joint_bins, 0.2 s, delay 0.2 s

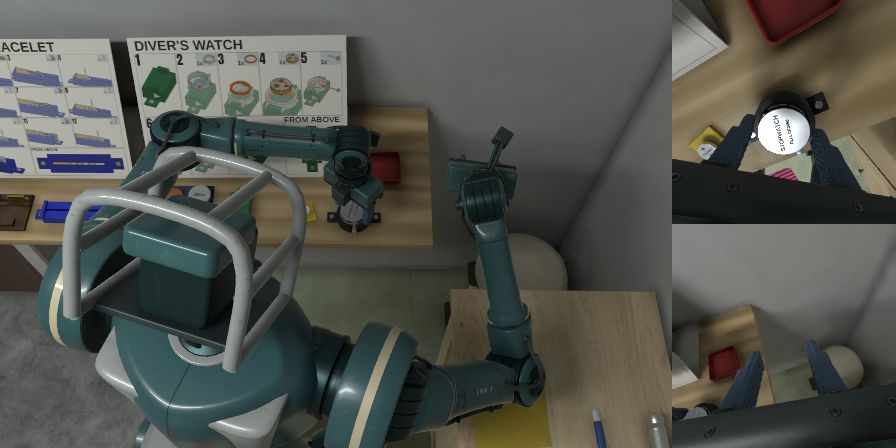R joints 34 34 -14 121 -145 90 20, 541 -233 1050, 75 16 -64, 20 -98 -1, 46. L joints 79 9 -91 81 80 -86 -127, 463 -23 891, 0 0 -100, -33 -94 0, 62. Torso joints 406. Base. Camera -189 -284 2088, 44 20 -87, 37 -93 -3

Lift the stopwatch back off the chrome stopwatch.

128 128 128 128 128 128 128 108 128 128 128 128 128 128 125 143 128 128 128 128
